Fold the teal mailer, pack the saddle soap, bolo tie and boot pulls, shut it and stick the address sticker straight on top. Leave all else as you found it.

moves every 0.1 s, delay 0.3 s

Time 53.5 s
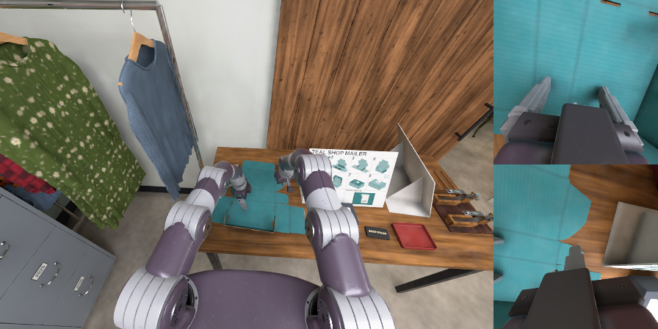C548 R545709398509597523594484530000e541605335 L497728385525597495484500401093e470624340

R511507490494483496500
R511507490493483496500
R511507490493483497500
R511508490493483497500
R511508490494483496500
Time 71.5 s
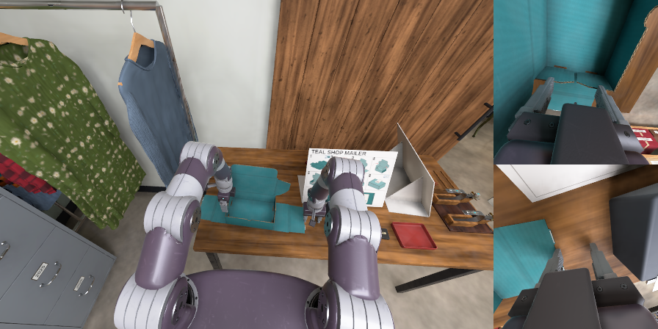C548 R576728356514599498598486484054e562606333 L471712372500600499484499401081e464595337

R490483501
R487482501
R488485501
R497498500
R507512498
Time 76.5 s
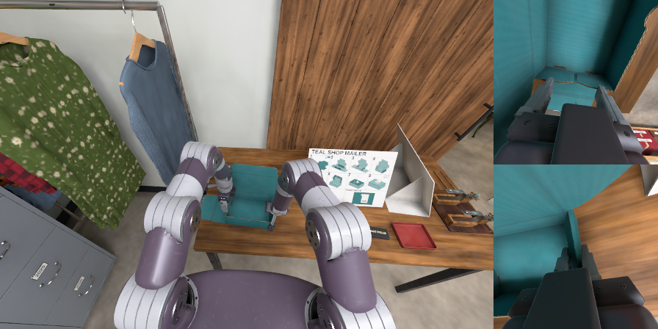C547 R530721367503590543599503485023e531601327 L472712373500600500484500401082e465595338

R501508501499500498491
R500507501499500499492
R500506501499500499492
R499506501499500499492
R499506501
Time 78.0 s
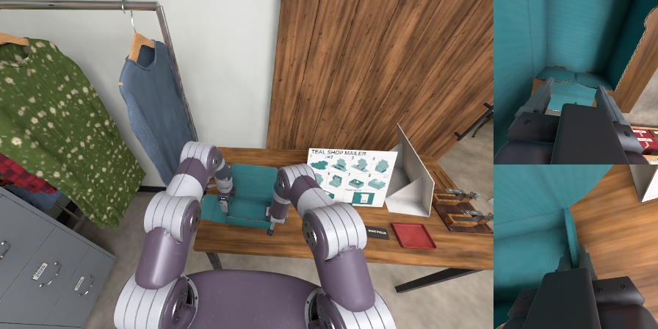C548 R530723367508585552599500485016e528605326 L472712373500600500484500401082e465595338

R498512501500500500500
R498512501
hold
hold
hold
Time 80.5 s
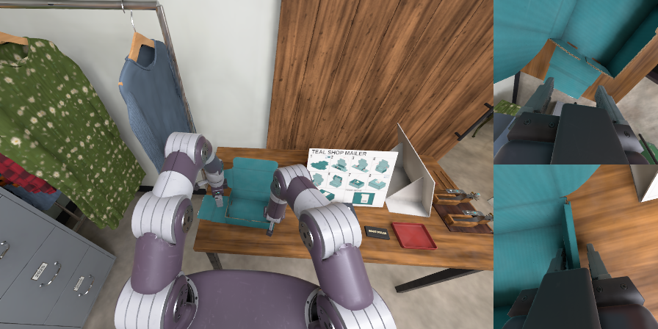C548 R531725367514587548599492486042e526607327 L463701373498600503519503402081e459585334

L471502503502481502500
L471504503501481502497
R500499500 L472506504501482501500
L473509503502482501497
L474511503502482502500
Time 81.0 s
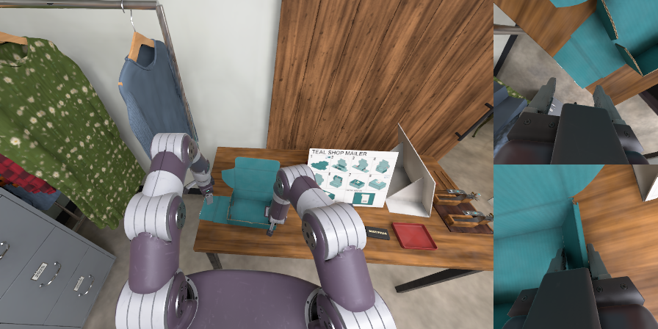C548 R530724366508585552599500485042e528606325 L446702375494600504554506416071e451585335

L476515502502482502497
L480519502502482501500
L485524501502481501497
L490526500502481502500
L494526500502482502497
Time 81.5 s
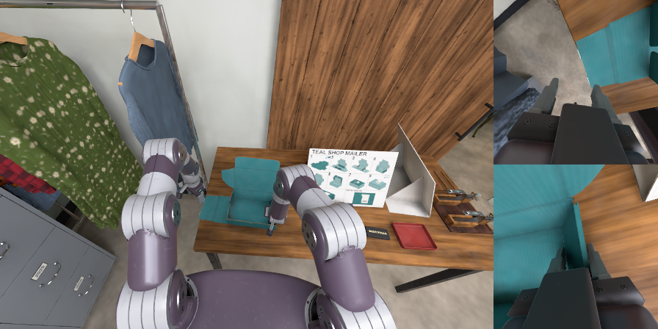C548 R530724367508585552599500485042e528606325 L434707377491600504576509435065e443591336

L497525499502482501500
L501521499502482501497
L504517498502483501500
L504513498502487501500
L503510499501491501500
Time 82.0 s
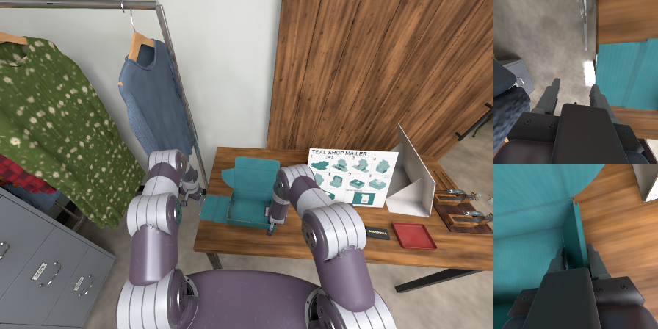C548 R530724366508585552599500485042e528606325 L428720378488599503593512465059e440604339

L502509499
L502509499
L501506499
hold
hold
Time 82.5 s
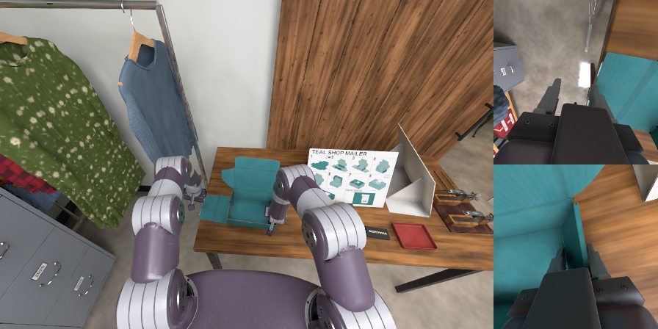C548 R530724367508585552599500485042e528606325 L429728378486599502598514485055e442611340

hold
hold
hold
R502499500
hold
hold
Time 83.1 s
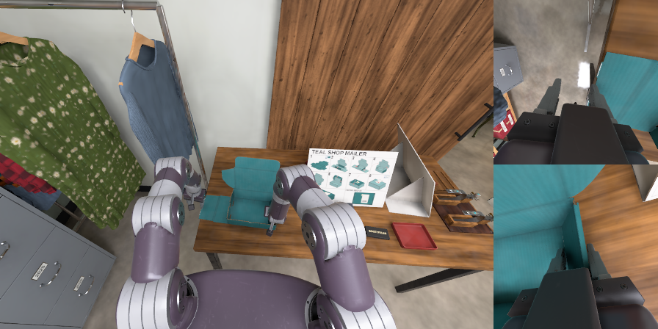C548 R530724367508585552599500485042e528606326 L429728379487599502598513485055e441612340

hold
L501495499500507501504
L501485499499515501508
L501475499499519500500
L501470499499518499512
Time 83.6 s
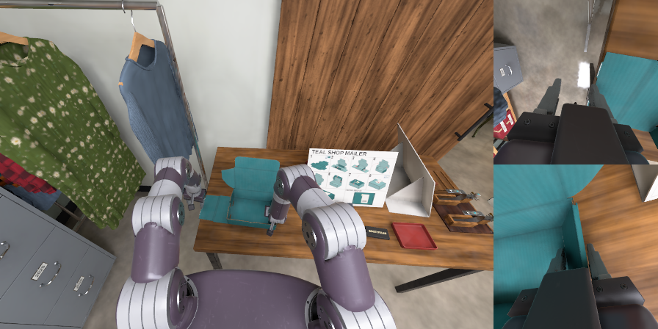C548 R530724367508585552599500485042e529606326 L430728379487599502598513485055e441612340

R500499498 L502469498499518499500
L503470498498518500516
L505471498498518499500
L509472498498519499504
L514474497498519499500
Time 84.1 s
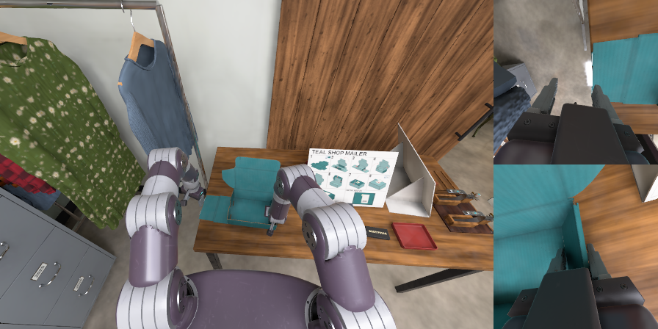C548 R530724367508585552599500485042e529606325 L430717378489599504589512456068e441600338

L519477496498518499505
L523482496498518499500
L527487495498518499504
L529492494498518499500
L530495494498518499504
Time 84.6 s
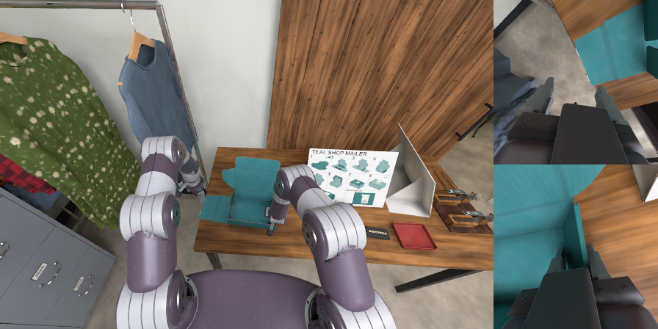C548 R530724367508585552599500485042e529606325 L436703377492600505570509429081e444588335

L530497494498518499500
L529498495499518498505
L529499494499518498500
L530500494498518499500
L530501495498518499500
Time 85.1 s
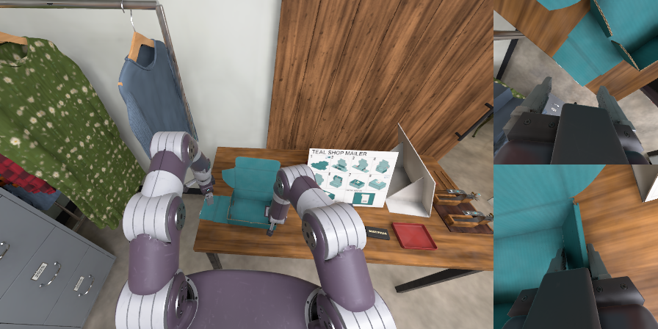C548 R530724367508585552599500485042e528606325 L450699375495600503542505410089e452583333

L530503495498518498500
L528506495499518498500
L526509496499518499500
L519514498499516499500
L511517500499513499500
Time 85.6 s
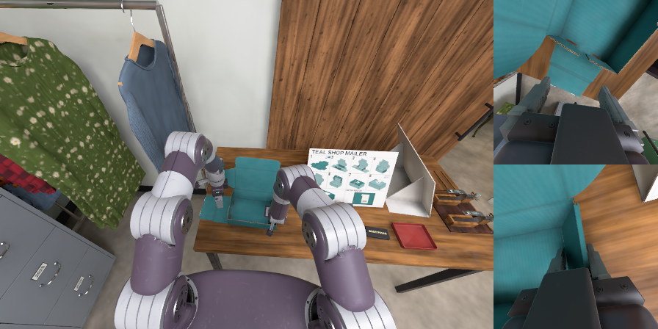C548 R530724367508585552599500485042e528606325 L464700372497600502514502401094e461584333

L504517501500507499500
L501514501
L500511500
L500510499500500500496
L500507499
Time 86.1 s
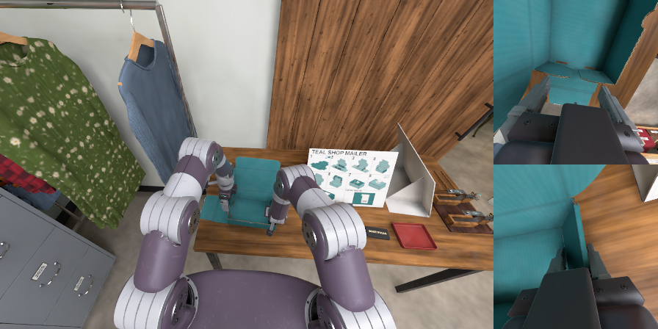C548 R530724367508585552599500485043e528606325 L473707372499600500485500401094e466591335

L500506499500500500490
L500508499
L499509498500500500489
L499509498
L499507498
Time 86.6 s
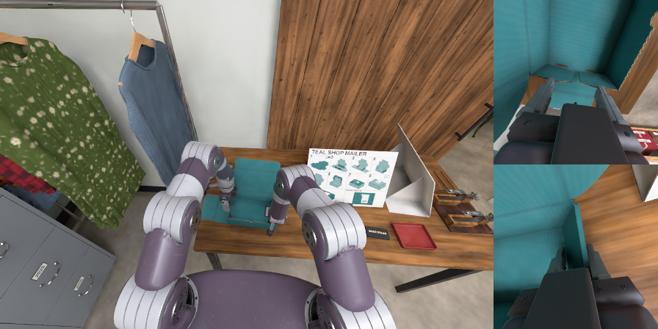C548 R530724367508585552599500485043e528606325 L474712372500600500485500401079e466595336

hold
hold
R506500499499500500490
R510500498499500500490 L499508498
R509500498500500500460
hold
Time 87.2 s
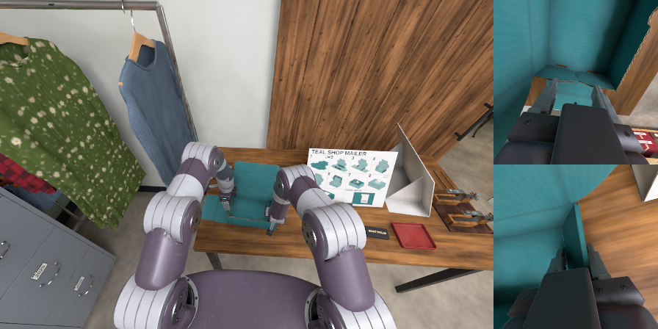C548 R530724367508585552599500485043e528606326 L474712373500600501485501401066e466595337

hold
hold
hold
hold
hold
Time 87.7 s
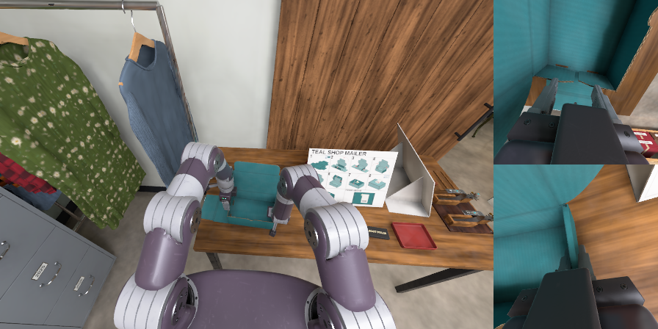C548 R533724367508585551599500485013e531606326 L474712373500600501485501401066e466595337

hold
hold
hold
R499501500500500500504
R499503501
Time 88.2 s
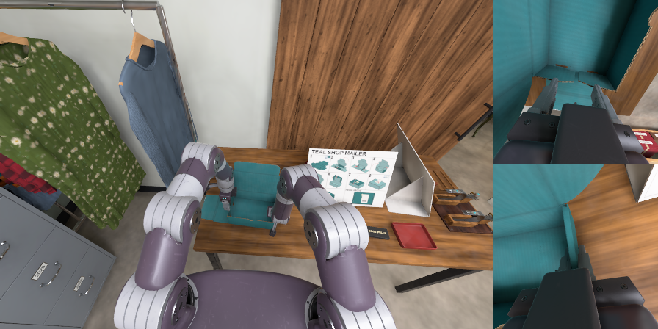C548 R533724367508585551599500485013e531606326 L474712373500600501485501401066e466595337

R499505501
R499509501
R499511501
R499512500500500500504
R499513500
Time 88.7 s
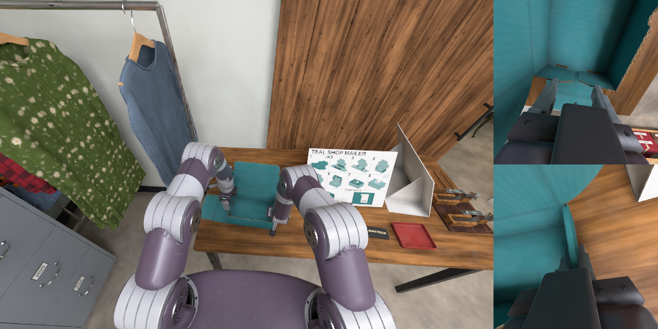C548 R533724367508585551599500485013e530606327 L474712374500600501485501401066e466596337

R499513500
hold
hold
hold
hold
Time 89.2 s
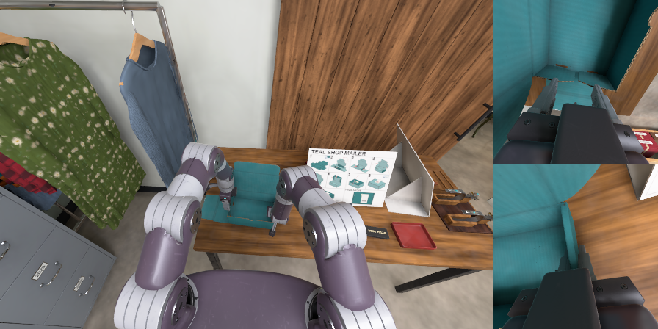C547 R533726368508586551599500484014e530608327 L474712374500600501485501401066e466596338

hold
hold
R499510501501499500509
hold
hold
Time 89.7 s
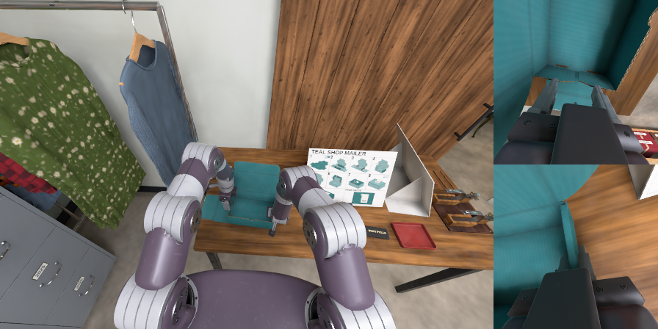C547 R533726367509586551599500484014e530608327 L474712374500600501485501401066e466596338

R499509501
hold
hold
R499509501502499500528
hold
hold
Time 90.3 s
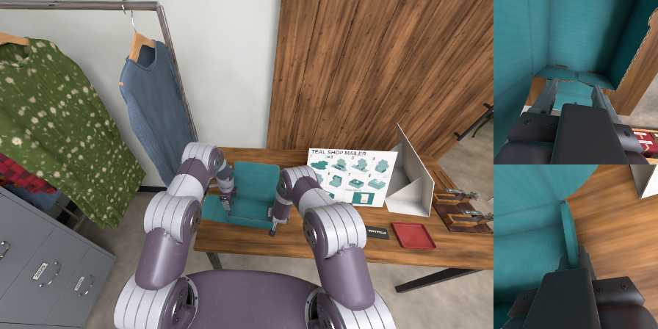C547 R533726367508586550599500484014e530608327 L474712374500600501485501401066e466596338

hold
hold
R501508502503501498500
R502508502502501496500
R503507501502500492500
R505507501501500490500
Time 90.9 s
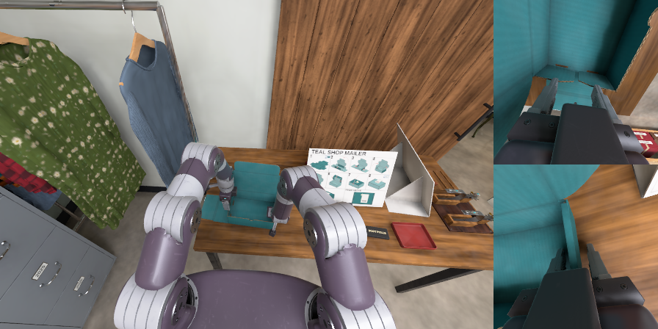C547 R533726367507587549599501485042e531608327 L474712374500600501485501401066e466596338

R504507501501501491500
R502506501
R498499502504501503500
R495492502504501510500
R495492502504501508500
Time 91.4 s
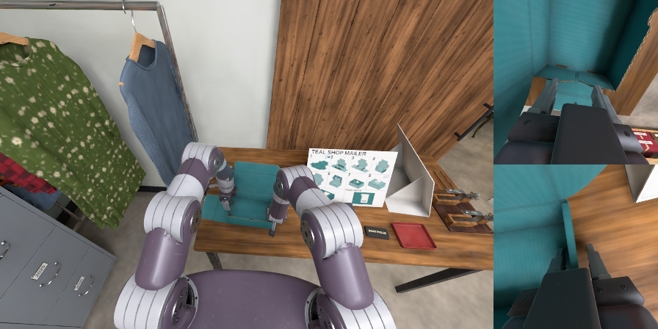C547 R534726367515586548599490486042e528608328 L474712374500600501485501401066e466596338

R498496501502500503500
R499499500
hold
R500500500500500500466 L499506498
R500503500 L499499498
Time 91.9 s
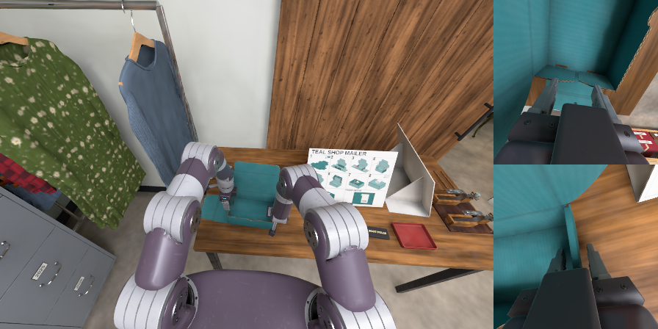C548 R533724367508586551599500485042e530606326 L474712373500600501485501401066e466595337

R501505500 L499491498
R500505499 L500486498500497501500
L500484499500494501500
R500505499500500500495 L498484500501489501500
R501505499 L494482501501484501500
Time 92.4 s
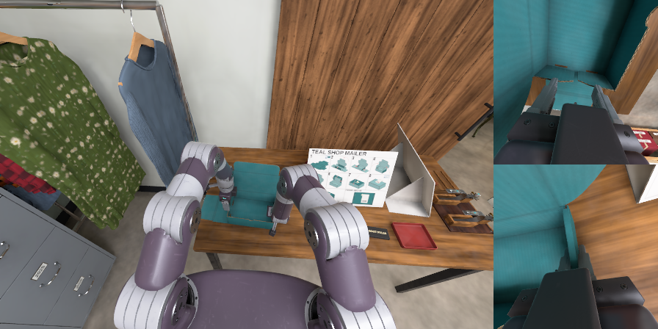C548 R533724367508585551599500485014e531606325 L474711372500600500485500401068e466594336

R506505498 L486484502501482501500
R512505497 L478489503501482501500
R518505496 L475496503501482501500
R521505495 L474498504502482501497
R519505495500501500500 L474500503502482501500
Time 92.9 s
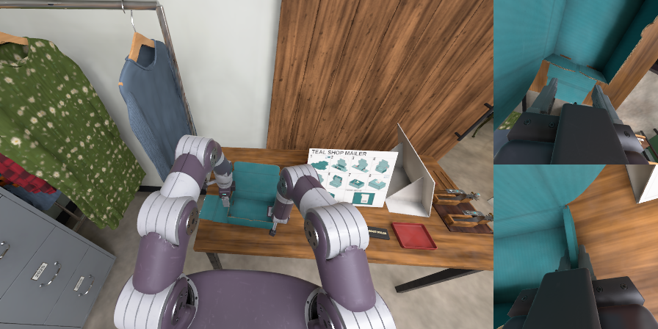C548 R534724367508585552599500485014e531606326 L471702373498600502507502400068e464587334

R514505495 L474502503501482501500
R508505496 L474504503501482502500
R504506497 L473506503502481502497
R503508498 L474508503502481502500
R503510498 L476510503501482501500
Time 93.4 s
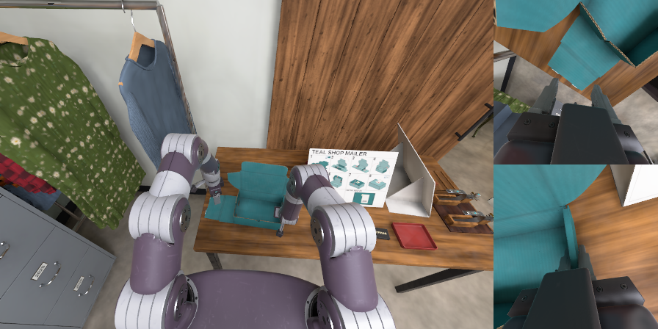C548 R541724366508585552599501485013e538606326 L458702375497600503536504407065e456586334

L478512503501482501500
R503509497 L479514503502482502496
L481517502502482502500
L482518502502482502500
L484520502502482501500
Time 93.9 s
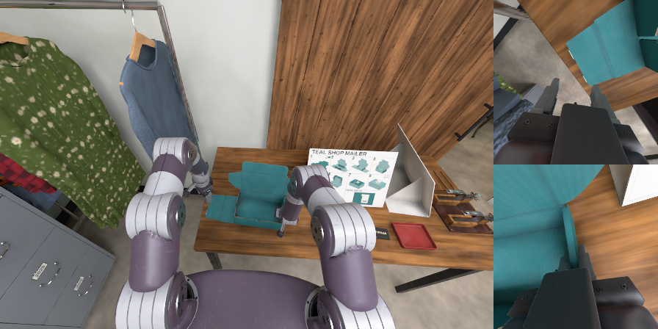C548 R542725366508585552599500484014e539607326 L444707377493600504567507426062e449591337

L486521502502482501497
L491522501502482502500
L495522501502482502500
L500519500502482501500
L503515499502483501500
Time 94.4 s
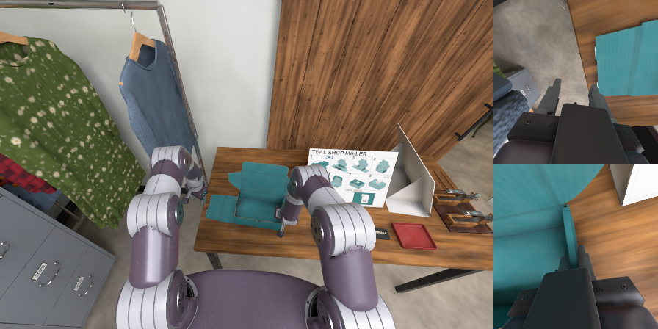C548 R542725366508585552599500484014e539607326 L435716378490599503586510450055e444601339

L504511499502487501500
L504509499501492501500
L502509499
L501509499500499500500
L501507500
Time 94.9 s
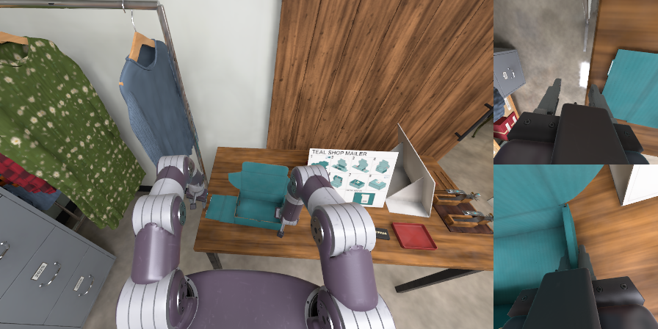C548 R542725366508585552599500484013e539607326 L433727378487599502597513481055e444610340

hold
hold
L506505503
L512504505501501502500
L515503505
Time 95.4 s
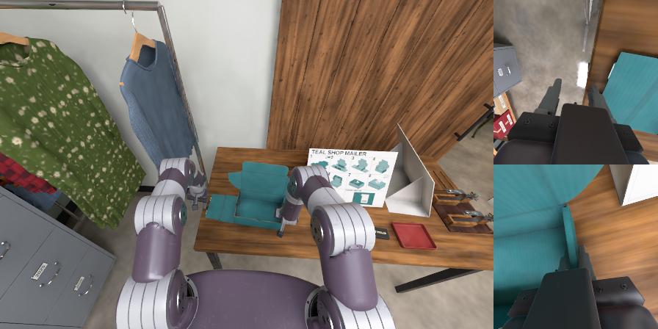C548 R542725367508585552599500484013e538607327 L434729379488599502598513484054e444613341

L515503503
L512502501
L508501501
L505499500
L504496500
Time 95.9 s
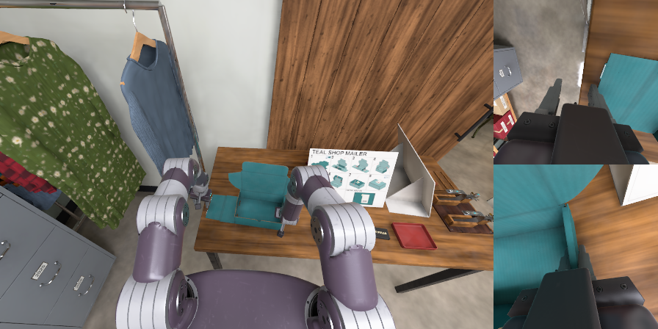C548 R542725366508585552599500484013e539607327 L438728380486599502598514483052e448613341

L505491499
L505487499
L507485498
L509484497
L512483497
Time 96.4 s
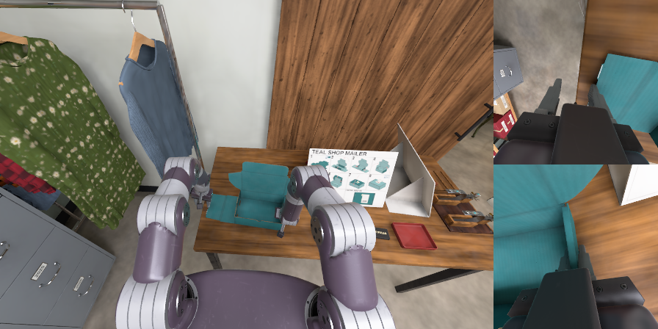C548 R542725365509585552599500484014e539607326 L439727379485599503598515483053e449611340

L511485498
L502497499
L491511501
L488521501
L490523501
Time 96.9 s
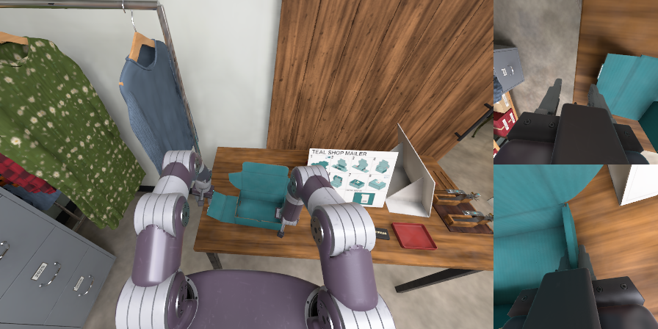C548 R542725366509585552599500484013e539607326 L441720379485599503597515484053e450604339

L495518500
L500510499
L506502499
L509498498
L509493498
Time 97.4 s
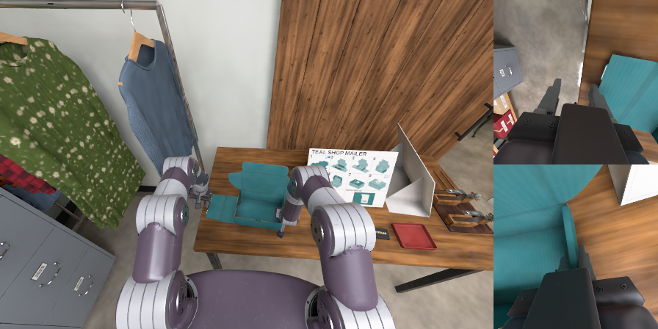C548 R542725365508585552599500484013e538607326 L437728380486599502598514484055e447612340

L508488498
L510484498
L512483497
L514483497
L516484497
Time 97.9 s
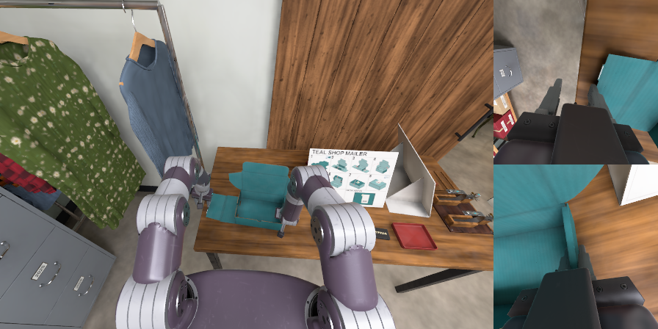C548 R543725365509585552599499484014e539607326 L439726379486599503598515484052e449610340

L519485496
L521487496
L522491495
L523495495
L524504495
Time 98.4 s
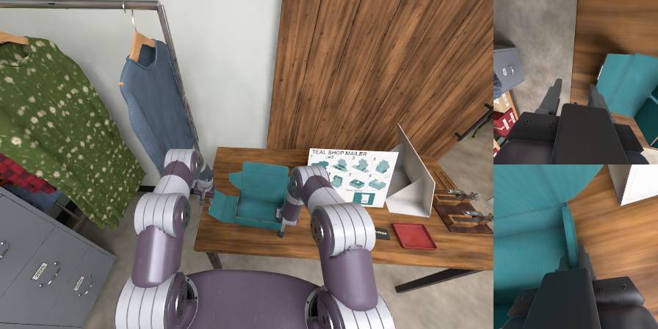C548 R543725366509585551599500484014e539607327 L445717379485599503597515483052e453602339

L524509496500500499500
L524502495499500495500
L524490495498500490500
L525484495498500487500
L527485495498500486500
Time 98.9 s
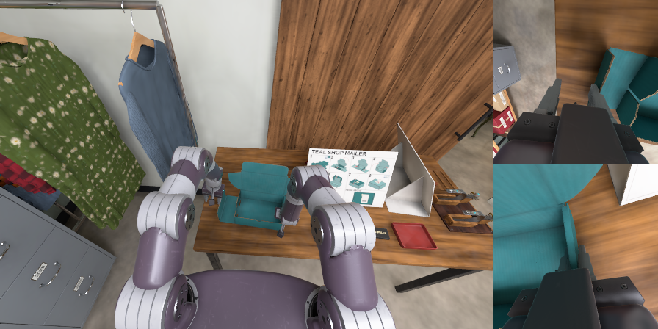C548 R542725365508585552599500484013e538607326 L455716377486599502598514483054e459600338

L530490495498500486500
L532494495498500486500
L534500495498500486500
L533504495498500487500
L521503496499500492500
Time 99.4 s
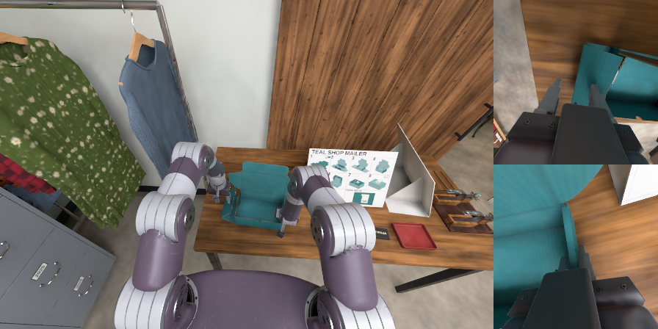C548 R542725366508585552599500484013e538607326 L467710375504600499599496483054e460594336

L508501498
hold
hold
L513502498500500499497
L525503496500500500491
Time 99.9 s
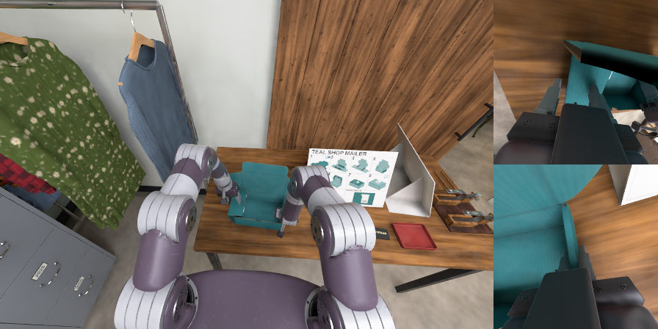C548 R542725365508585551599500484013e538607326 L480710372522597497596477484055e461596336

L522506496503499506500
L511510498508498512485
L501514500512498511500
L497517500514499508495
L497520501515499503500
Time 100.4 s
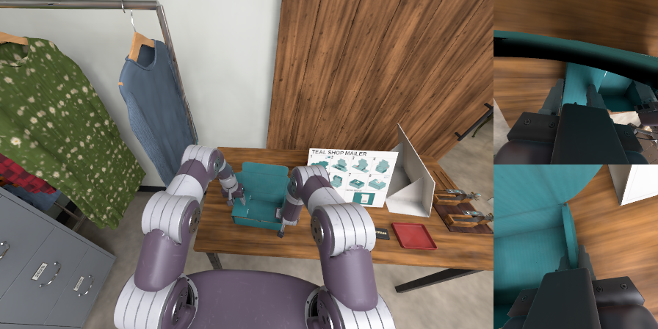C548 R542725365508585551599500484013e538607326 L487712371520598498597480484046e467597335

L499518502515499500500
L497514504517499500500
L497511505519499500491
L498509504519500500500
L500509504517500500477
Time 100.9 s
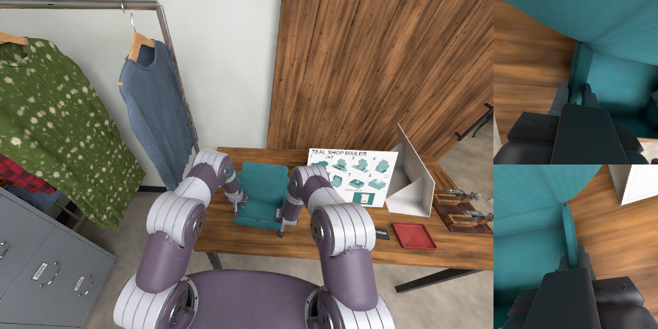C548 R542725366508585551599500484013e538607326 L487720372509597522599495484028e473600333

L500508503511500500500
L501507502505499501500
L501508501502499502500
hold
L501508500500500501500
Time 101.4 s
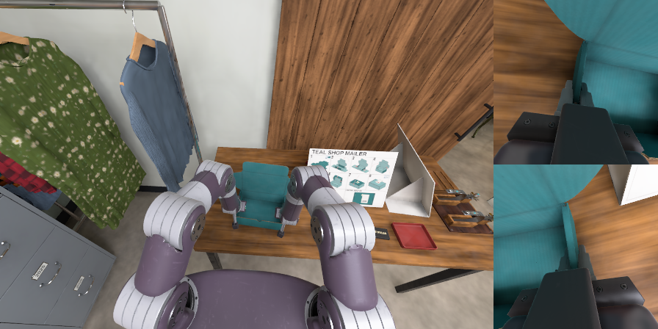C548 R543725366509585551599500484014e539607327 L486722375510586550599498483014e475605329

hold
hold
hold
hold
hold
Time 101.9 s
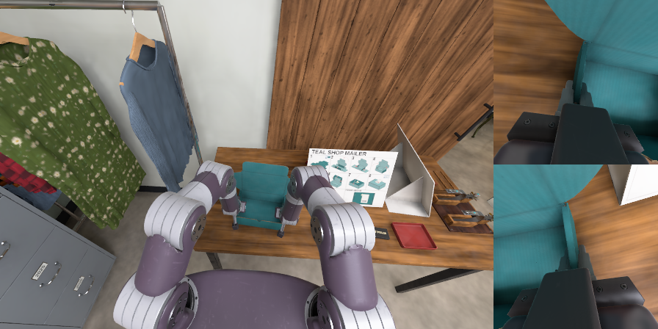C548 R542725366509585551599500484014e538607327 L486722375509585551599500484013e475606329

hold
L502509500500500501504
L503511500
L503513500500500500504
L503514500
